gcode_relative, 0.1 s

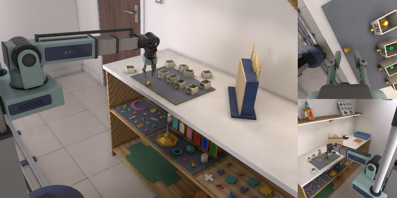R 721 26 79, 8 19 -98, 93 -37 0, 38. Base. Camera -218 -1245 801, 52 70 -49, 81 -59 1

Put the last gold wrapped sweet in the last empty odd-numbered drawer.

G91 G1 X0.2 Y0.3 Z-7.4
